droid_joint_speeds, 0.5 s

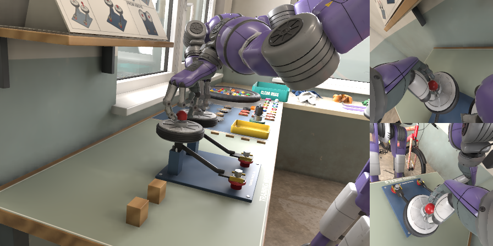R joints 66 23 -69 57 99 -80 -93, 456 -75 168, 0 0 -100, -47 88 0, 39, tips 15 20 125, 24 73 126, 6 74 125, -10 40 66. L joints 48 12 -61 88 3 -110 104, 457 74 169, 0 0 -100, -59 -81 0, 38, tips 15 -20 124, 23 -73 126, 6 -73 125, -10 -40 66. Torso joints 534. Base. Camera 231 756 349, 29 -92 -27, -94 -33 10

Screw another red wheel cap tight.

[0.00, 0.00, 0.00, 0.00, 0.00, 0.00, 0.01, 0.72, 0.000, 0.013, 0.001, 0.001, -0.013, 0.000, 0.000, -0.010, 0.000, 0.000, 0.000, 0.000, 0.00, 0.00, 0.00, 0.01, 0.00, 0.00, 0.00, 0.70, 0.000, -0.009, 0.000, 0.000, 0.011, 0.000, 0.000, 0.011, 0.000, 0.000, 0.000, 0.000, 0.000, 0.000, 0.000, 0.000]
